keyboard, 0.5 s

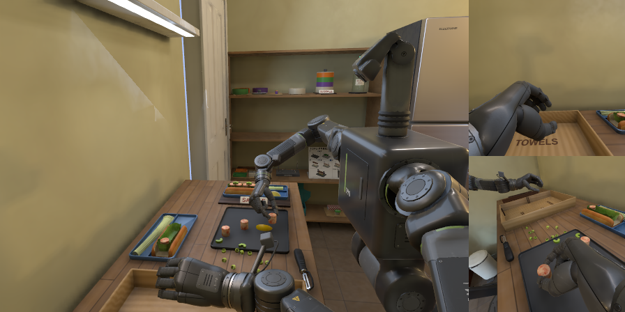R 124 473 956, 45 71 -55, -78 0 -63, 12, tips 15 27 124, 15 65 125, 7 44 68, -10 40 60, -21 40 55. L -124 400 525, -55 57 61, 80 58 18, 29, tips 15 -25 125, 21 -69 126, 4 -69 125, -12 -70 121, -27 -72 109. Base. Camera 1404, 0 26 97, 100 2 0

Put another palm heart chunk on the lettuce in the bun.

R> a114 r12 s30 e15 x12 middle 0 0 -2 ring 0 1 -1 little 0 1 -1
